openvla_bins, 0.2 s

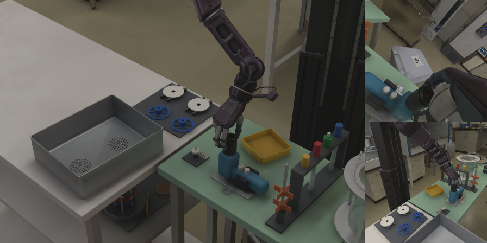R 126 50 1626, 2 79 61, -70 45 -56, 44, tips 13 11 105, 19 68 106, 6 68 105, -8 33 55, -18 33 50. Base. Camera 1164, -1 -79 -61

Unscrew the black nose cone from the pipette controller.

128 128 128 129 195 180 140 128 128 128 128 128 128 128 128 128 128 128 128 128 128 128 128 128 128
